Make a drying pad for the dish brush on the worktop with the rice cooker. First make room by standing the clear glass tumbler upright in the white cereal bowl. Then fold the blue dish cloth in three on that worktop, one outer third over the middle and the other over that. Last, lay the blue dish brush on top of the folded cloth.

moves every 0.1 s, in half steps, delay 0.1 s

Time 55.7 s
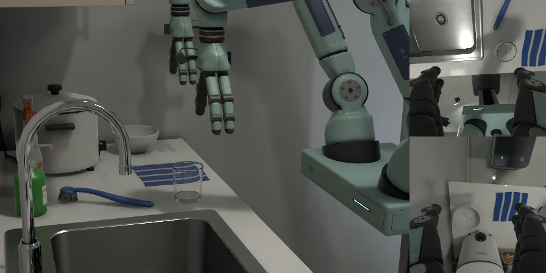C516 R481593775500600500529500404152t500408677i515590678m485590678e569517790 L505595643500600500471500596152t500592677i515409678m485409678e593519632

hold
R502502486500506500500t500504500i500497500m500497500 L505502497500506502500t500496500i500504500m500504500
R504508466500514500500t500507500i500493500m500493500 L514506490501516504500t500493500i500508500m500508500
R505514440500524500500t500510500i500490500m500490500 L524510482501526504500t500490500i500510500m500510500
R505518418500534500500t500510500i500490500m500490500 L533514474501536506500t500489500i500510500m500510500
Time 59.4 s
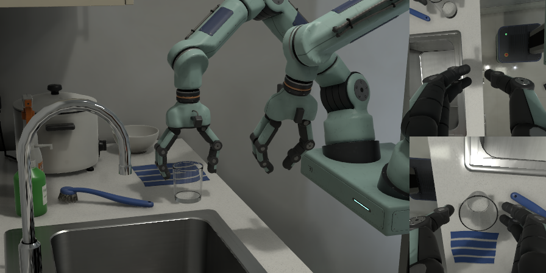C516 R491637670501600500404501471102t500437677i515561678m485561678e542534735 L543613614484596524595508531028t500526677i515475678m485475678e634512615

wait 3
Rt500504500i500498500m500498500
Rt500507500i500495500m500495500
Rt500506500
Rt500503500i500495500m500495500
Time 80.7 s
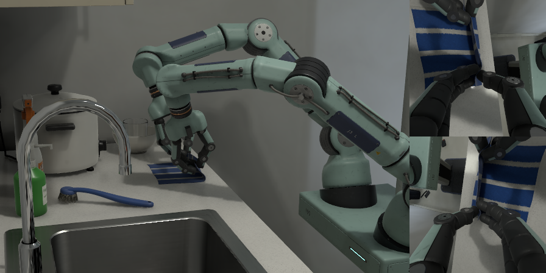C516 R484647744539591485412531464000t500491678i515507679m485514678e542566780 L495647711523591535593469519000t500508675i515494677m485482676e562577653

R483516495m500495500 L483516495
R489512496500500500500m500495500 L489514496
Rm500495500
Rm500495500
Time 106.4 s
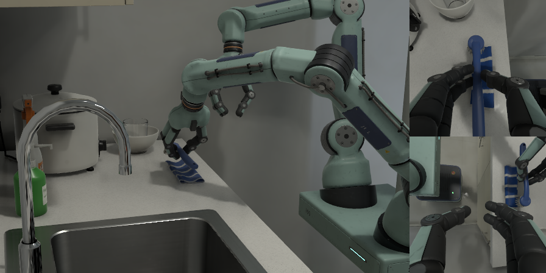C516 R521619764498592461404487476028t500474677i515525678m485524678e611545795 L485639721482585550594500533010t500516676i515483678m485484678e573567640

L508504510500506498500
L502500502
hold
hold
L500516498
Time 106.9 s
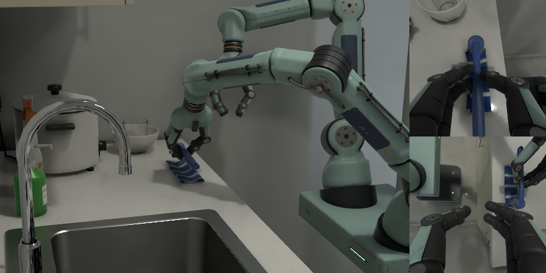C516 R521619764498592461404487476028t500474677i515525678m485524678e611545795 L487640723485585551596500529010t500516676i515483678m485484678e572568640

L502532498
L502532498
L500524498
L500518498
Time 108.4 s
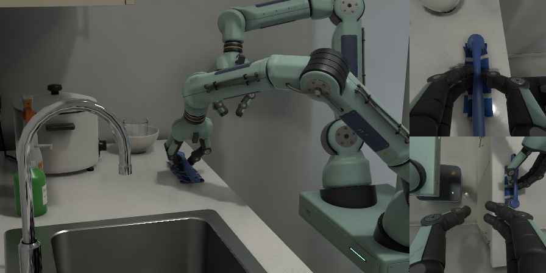C516 R521619764498592461404487476028t500474677i515525678m485524678e611545795 L487648723485585551596500529013t500518676i515483678m485483678e570569639

Lt500501500i500499500
Lt500505500i500495500m500495500
L500500500t500510500i500491500m500490499
Lt500512500i500489500m500488499
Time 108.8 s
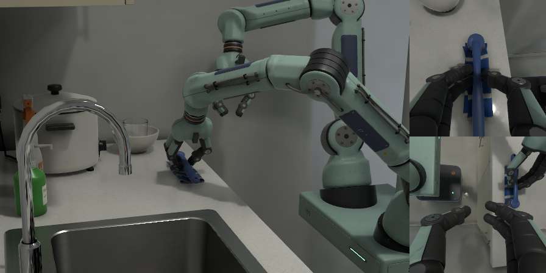C516 R521619764498592461404487476028t500474677i515525678m485524678e611545795 L487648723485585551596500529017t500520676i515480678m485481679e570569639

Lt500510500i500491500m500490500
hold
hold
L502488500
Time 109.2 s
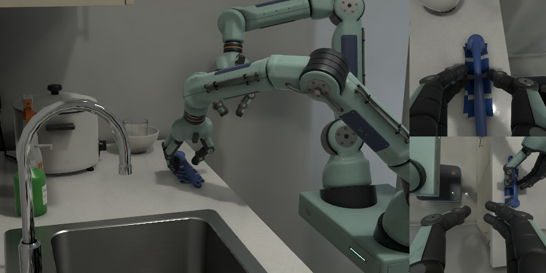C516 R521619764498592461404487476028t500474677i515525678m485524678e611545795 L487648723485585551596500529040t500532676i515470678m485469678e570569639

L508466501
L516440501
L525420498
L537412486
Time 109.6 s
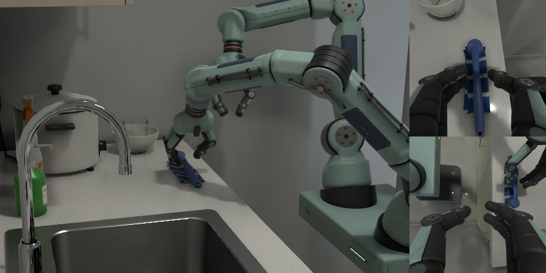C516 R521619764498592461404487476028t500474677i515525678m485524678e611545795 L489641723485585551596500529042t500533676i515469678m485468678e573567640

L553418467
L566428451500500500500
L571436444
L573444444
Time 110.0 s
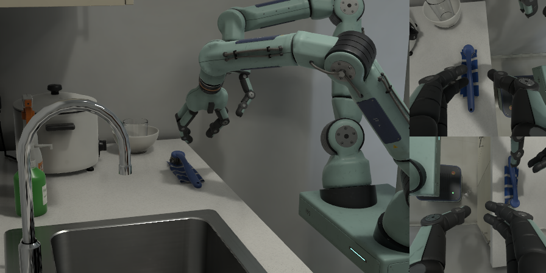C516 R521619764498592461404487476028t500474677i515525678m485524678e611545795 L499624717484585551596500530042t500533676i515469678m485468678e586558635

L567450445
L558458451
L543468465
L526480478
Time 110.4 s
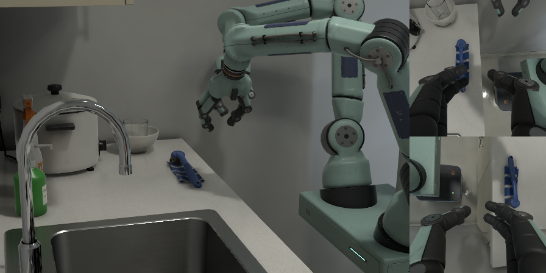C516 R521619764498592461404487476028t500474677i515525678m485524678e611545795 L513613706484584551596501530042t500533676i515469678m485468678e602551627

L512492492
hold
hold
hold
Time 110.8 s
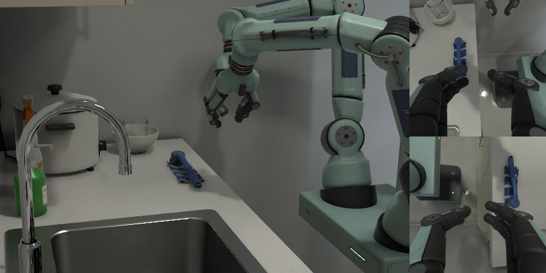C516 R521619764498592461404487476028t500474677i515525678m485524678e611545795 L517610703484585551596500529042t500533676i515469678m485468678e606550626

hold
hold
hold
hold
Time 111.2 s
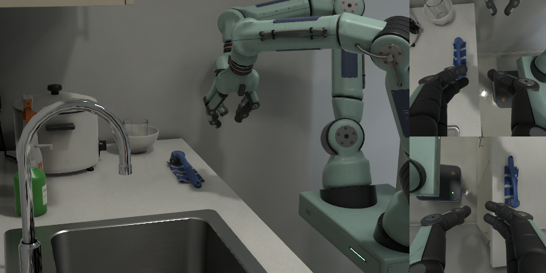C516 R521619764498592461404487476028t500474677i515525678m485524678e611545795 L517610703485585551596500529042t500533676i515469678m485468678e606550626

hold
hold
hold
hold
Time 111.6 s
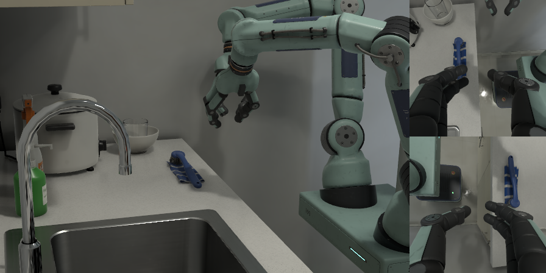C516 R521619764498592461404487476028t500474677i515525678m485524678e611545795 L517610703485585551596500529042t500533676i515469678m485468678e606550626

done
